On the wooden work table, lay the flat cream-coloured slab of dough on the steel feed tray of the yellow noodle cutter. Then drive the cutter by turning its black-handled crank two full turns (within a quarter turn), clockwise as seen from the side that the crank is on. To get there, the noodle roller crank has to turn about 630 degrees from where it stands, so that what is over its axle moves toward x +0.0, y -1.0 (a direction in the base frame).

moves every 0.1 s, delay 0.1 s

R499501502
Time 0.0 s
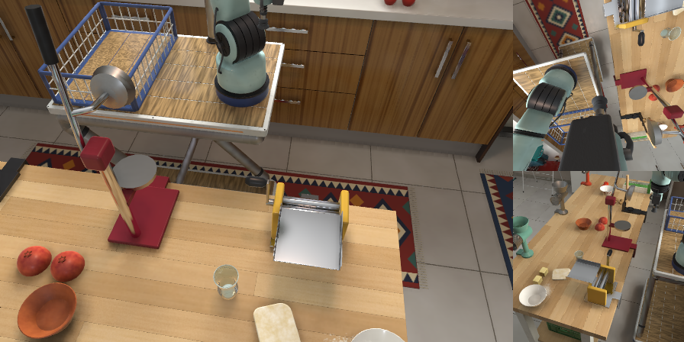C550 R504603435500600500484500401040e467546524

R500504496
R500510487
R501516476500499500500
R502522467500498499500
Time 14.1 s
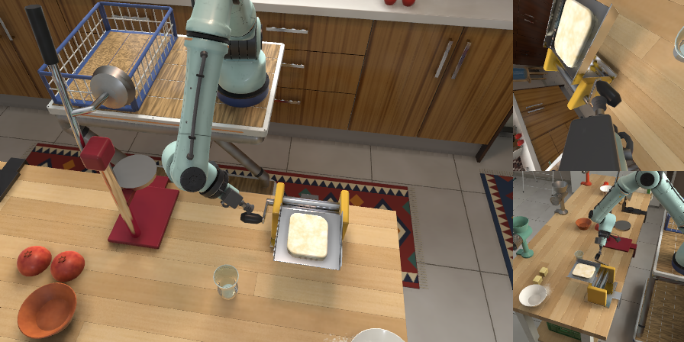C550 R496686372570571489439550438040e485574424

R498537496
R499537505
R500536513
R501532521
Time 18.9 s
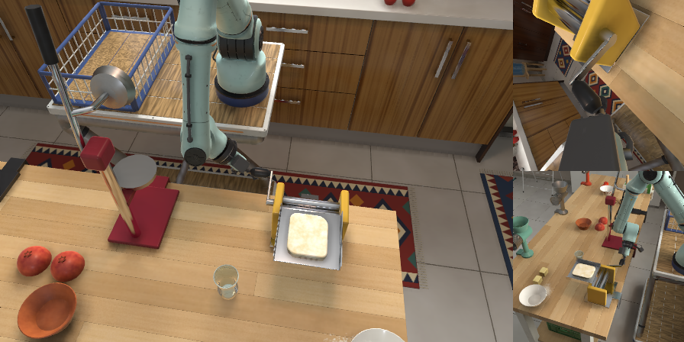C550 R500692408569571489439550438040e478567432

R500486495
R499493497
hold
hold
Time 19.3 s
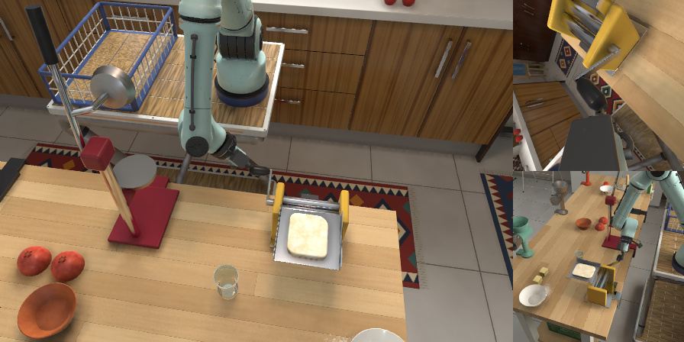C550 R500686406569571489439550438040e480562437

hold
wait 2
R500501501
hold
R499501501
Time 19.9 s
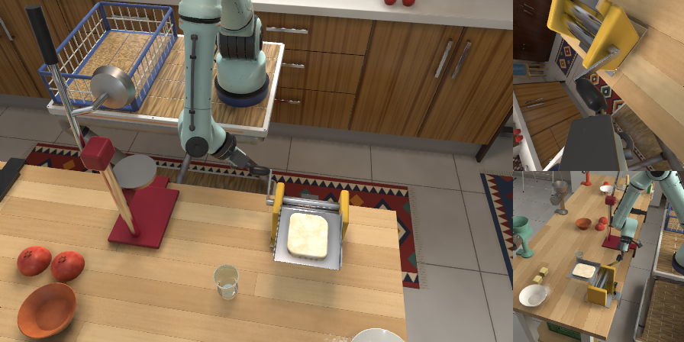C550 R500686405569571489439550438040e480562437

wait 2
R494497505
R489492509
R485487512
R485481514
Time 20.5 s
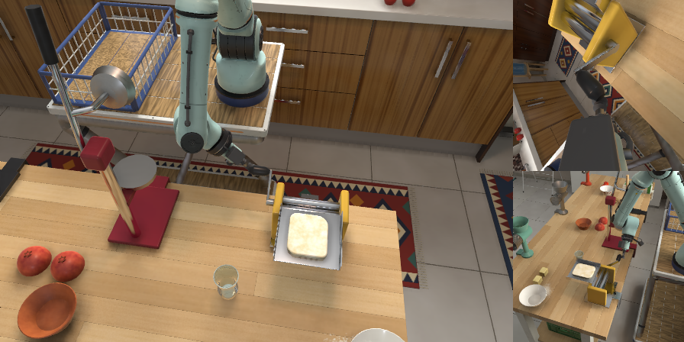C550 R495683408569571489439550438040e479560441

R489474516
R493469517
R496472515
R498479512
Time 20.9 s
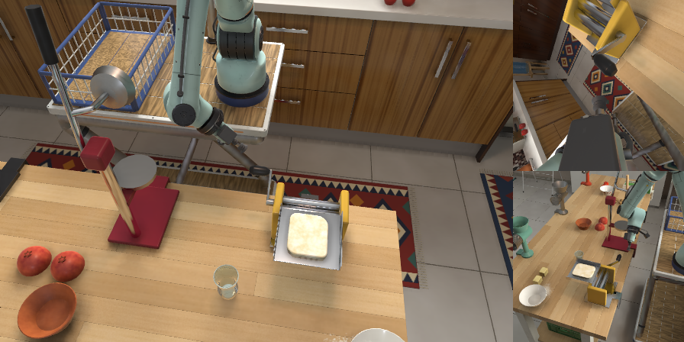C550 R492671414569571489439550438040e480553452

R499489506
hold
hold
hold
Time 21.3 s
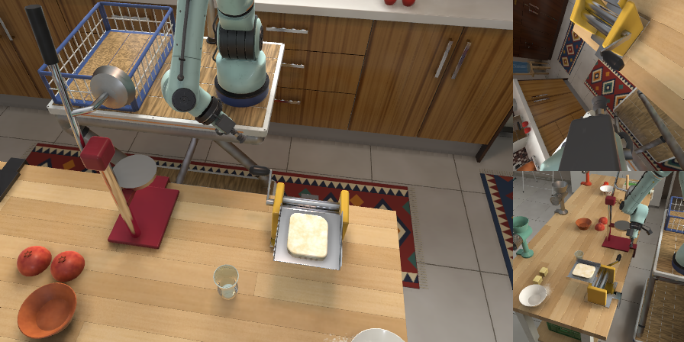C550 R492667416569571489439550438040e481549460

hold
hold
hold
hold
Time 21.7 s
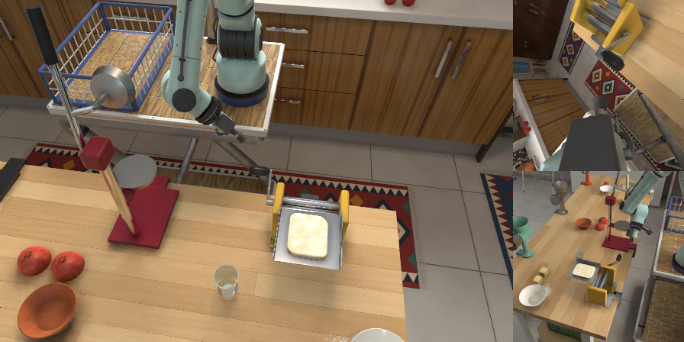C550 R492667416569571489439550438040e481549459

hold
hold
hold
hold
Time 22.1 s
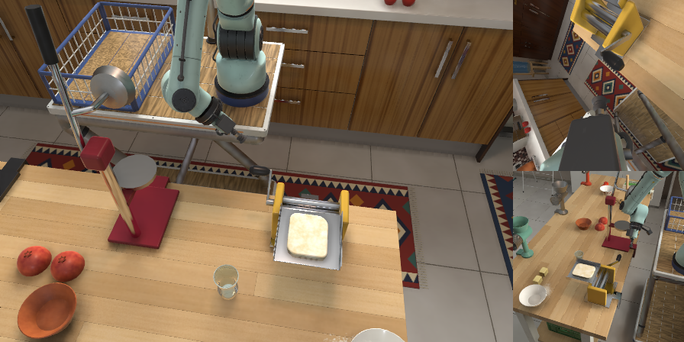C550 R492667416569571489439550438040e481549459

done
